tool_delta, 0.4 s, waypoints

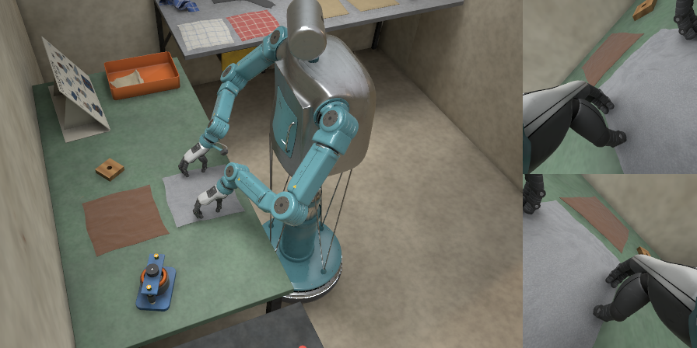R -216 1490 1389, 0 100 0, -95 0 -33, 50, tips 15 14 124, 21 80 126, 4 79 125. L -146 1491 1186, 0 100 0, 95 0 32, 50, tips 15 -14 125, 21 -79 125, 4 -79 126. Base. Camera 1512, 2 73 68, 100 -3 0

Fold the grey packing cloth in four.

R500500506500500500501t500500500i500500500m500500500 L500500506500500500501t500500500i500500500m500500500
